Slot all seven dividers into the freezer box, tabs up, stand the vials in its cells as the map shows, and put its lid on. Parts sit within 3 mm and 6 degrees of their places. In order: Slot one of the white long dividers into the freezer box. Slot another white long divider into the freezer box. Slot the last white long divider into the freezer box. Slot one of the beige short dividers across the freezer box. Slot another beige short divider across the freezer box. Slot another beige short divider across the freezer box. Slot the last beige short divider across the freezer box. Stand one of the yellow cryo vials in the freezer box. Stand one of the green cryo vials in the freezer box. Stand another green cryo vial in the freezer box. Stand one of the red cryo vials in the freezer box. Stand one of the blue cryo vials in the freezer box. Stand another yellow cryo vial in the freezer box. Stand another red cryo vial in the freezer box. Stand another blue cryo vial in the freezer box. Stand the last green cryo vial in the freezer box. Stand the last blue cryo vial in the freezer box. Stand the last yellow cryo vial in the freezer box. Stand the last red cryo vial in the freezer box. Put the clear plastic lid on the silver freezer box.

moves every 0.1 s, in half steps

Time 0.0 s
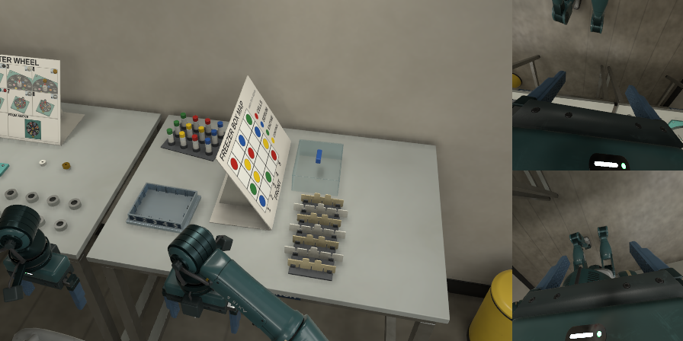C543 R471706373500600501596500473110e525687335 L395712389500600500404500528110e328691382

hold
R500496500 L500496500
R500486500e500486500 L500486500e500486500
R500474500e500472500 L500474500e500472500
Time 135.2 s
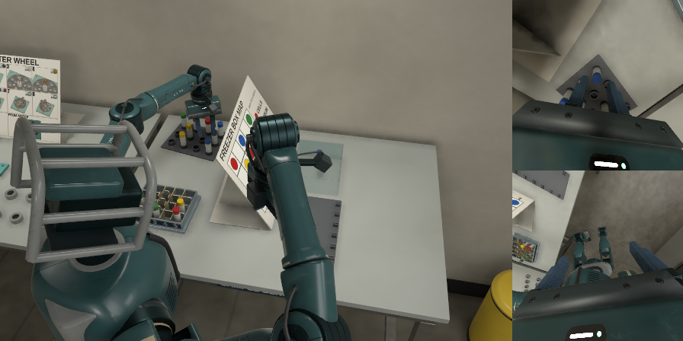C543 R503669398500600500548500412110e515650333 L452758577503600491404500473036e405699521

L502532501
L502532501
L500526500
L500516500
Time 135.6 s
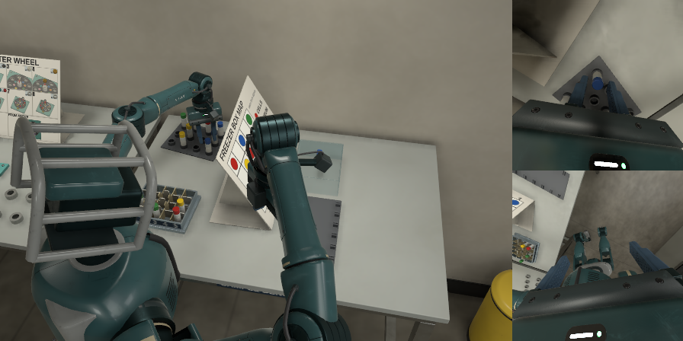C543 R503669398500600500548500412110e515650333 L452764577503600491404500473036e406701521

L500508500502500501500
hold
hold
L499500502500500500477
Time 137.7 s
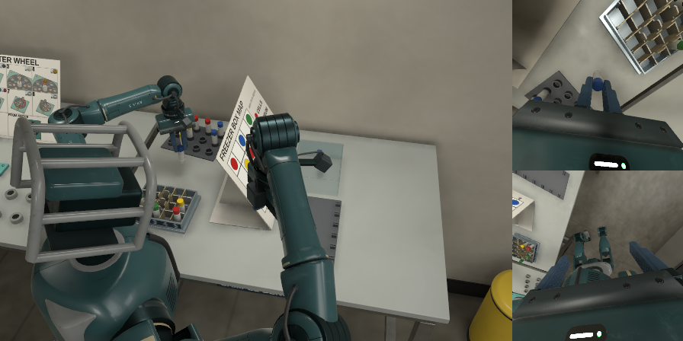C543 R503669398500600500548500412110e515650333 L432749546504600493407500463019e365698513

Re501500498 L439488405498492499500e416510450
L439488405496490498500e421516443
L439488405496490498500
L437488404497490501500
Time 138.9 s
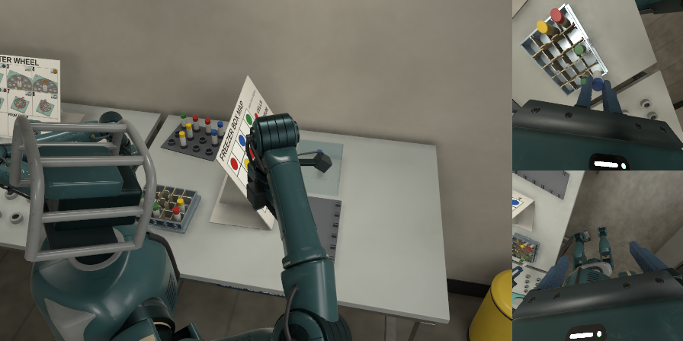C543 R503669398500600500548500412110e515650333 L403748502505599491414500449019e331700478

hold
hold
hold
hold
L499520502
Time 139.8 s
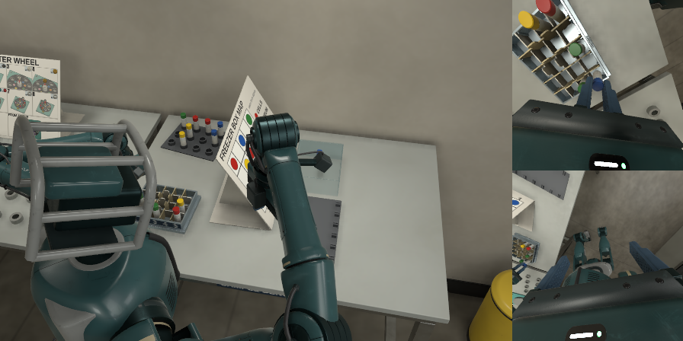C543 R503669398500600500548500412110e515650333 L403759502506600492414501449019e331700478

L500528500e502504501
L499512502
L500504500500498500514
L500500500499498502508
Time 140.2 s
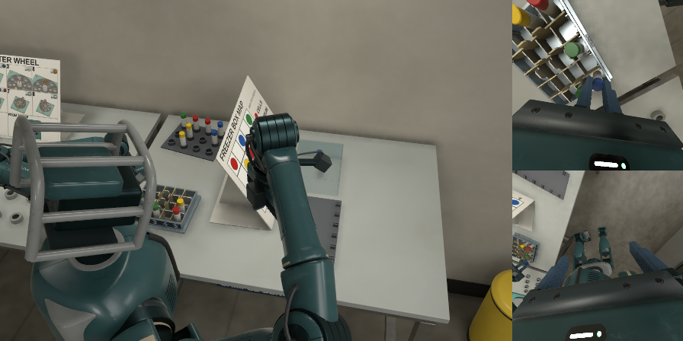C543 R503669398501600500548500412110e515650333 L403763502506600492414501449020e331700478

hold
hold
hold
hold
L500478500
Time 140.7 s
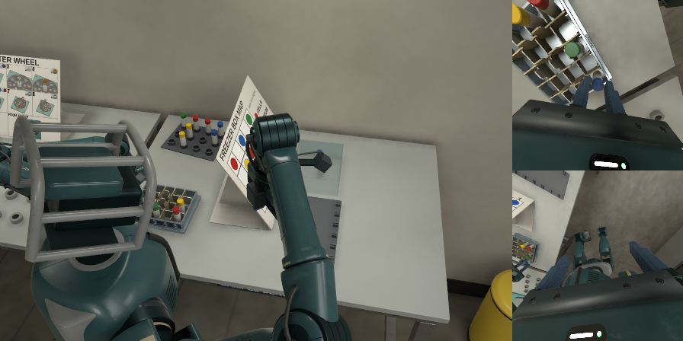C543 R503669398500600500548500412110e515650333 L403763502505600492414500449027e331700479

L501458503
L506448514
L510452532500496500505
L520472562502492501500e524504544
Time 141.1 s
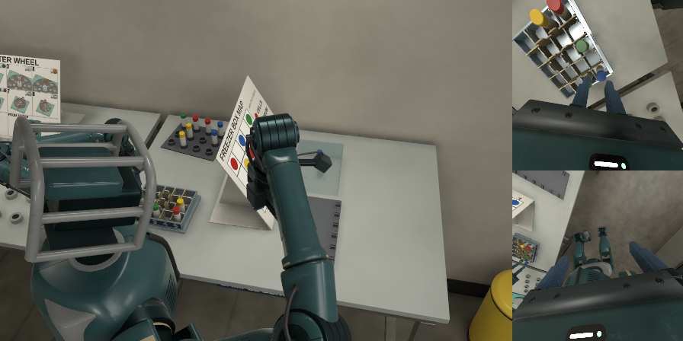C543 R503669398500600500548500412110e515650333 L404753506505600492415501448032e332699481

L526494588502490501500e537506560
L533506605504488502500
L535508611504488502500
L535510611504486502500
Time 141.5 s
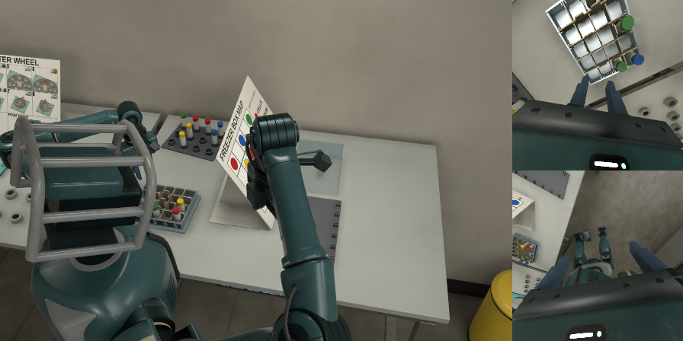C543 R503669398501600500548500412110e515650333 L411753526505600494419500441032e341699494

L532508611504486502500
L532508611505486503500
L533508610505488503505
L534508612505488503500
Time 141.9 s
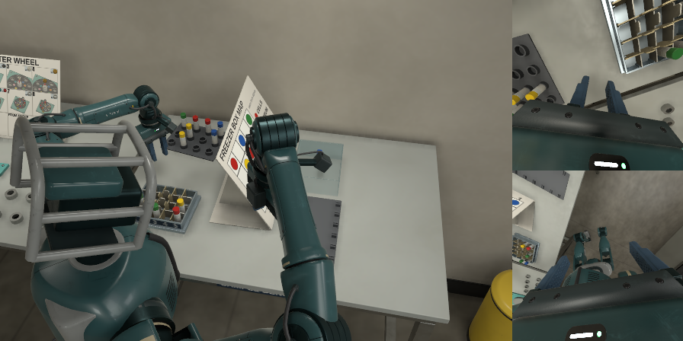C543 R503669398501600500548500412110e515650333 L418755549503600497426500433034e355698507

L534508612504488502500
L534508612504486502500
L532508609505486503500
L530506599505488503500
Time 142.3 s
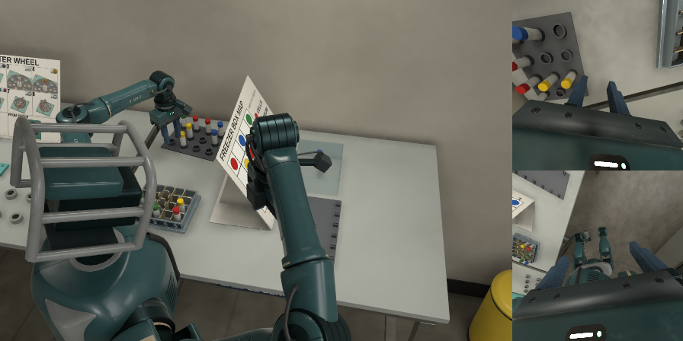C543 R503669398501600500548500412110e515650333 L425756573502600498433500426037e374698517

L525506583505490503500
L517504558504494502503
L508502536
L502502517502498501496
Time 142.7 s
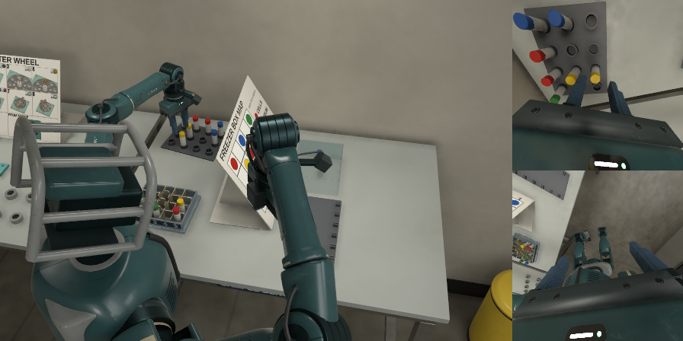C543 R503669398501600500548500412110e515650333 L429757586501600500436500423040e391699521

hold
hold
hold
hold
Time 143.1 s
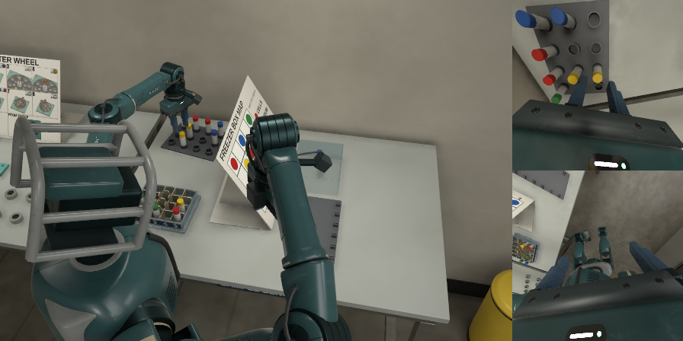C543 R503669398500600500548500412110e515650333 L429757587501600500437501423036e391699521

L500518500501500503500
L499536502503500504500
L499540502
L500528500
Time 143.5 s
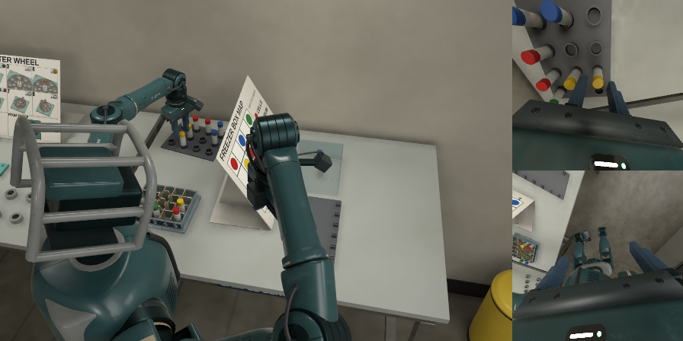C543 R503669398500600500548500412110e515650333 L429764587499600501437500423036e392701521

L500514500
hold
hold
L500500500500500500477
hold
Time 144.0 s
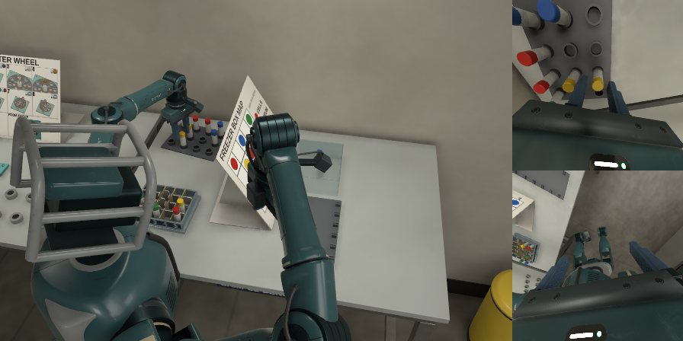C543 R503669398500600500548500412110e515650333 L429765587499600501437500423035e392701521

hold
hold
hold
hold
L500498500
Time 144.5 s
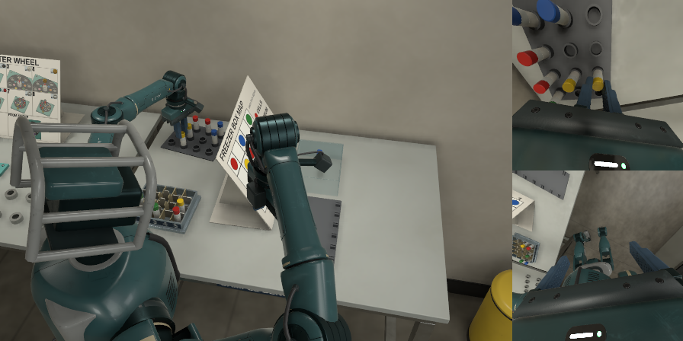C543 R503669398500600500548500412110e515650333 L429765587499600501437500423019e392701521

L500482500
L499464497
L497448485500502500500
L493444469500504500500
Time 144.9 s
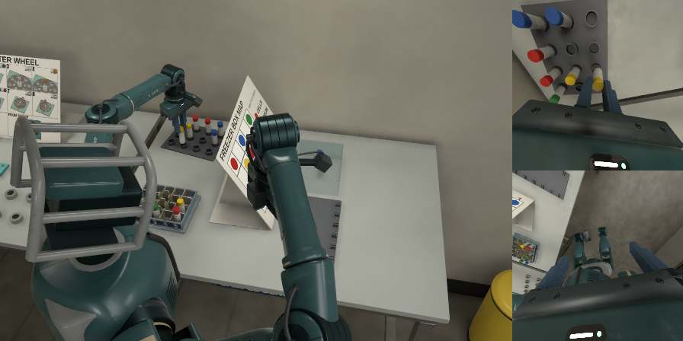C543 R503669398500600500548500412110e515650333 L429757585499600502436501423019e389699521

L487458442500508500500
L484478417498510499500
L480490404497512501500
L479492397497514501500
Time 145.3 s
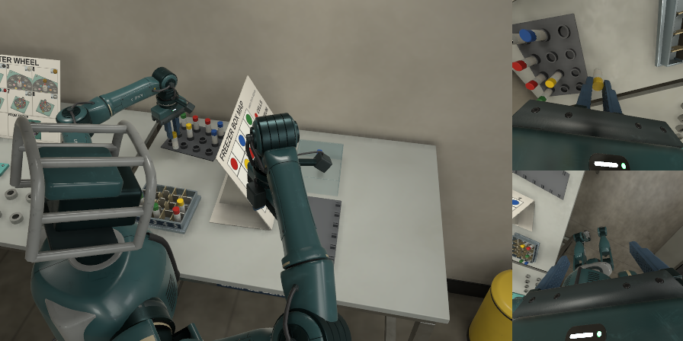C543 R503669398500600500548500412110e515650333 L425752567499600502430501428019e372698516

L480494395498514499500
Re499500502 L480494395498514499500e430508461
L480494395496514500500e439512462
L480496395496514500500e443512462
